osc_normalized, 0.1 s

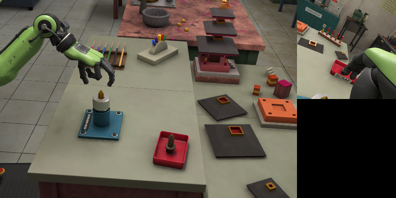R 461 -236 191, 22 2 -98, 91 -36 19, 69, tips 15 5 124, 24 89 125, 6 89 125, -10 40 65. Base. Camera 518 -1207 749, 9 84 -54, 100 -7 6

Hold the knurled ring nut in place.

[-0.014, -0.042, 0.046, -0.065, -0.056, 0.033, -0.45, 0.000, 0.000, 0.000, 0.000, 0.000, 0.000, 0.000, 0.000, 0.000, 0.000, 0.000, 0.000, 0.000, 0.000, 0.000]
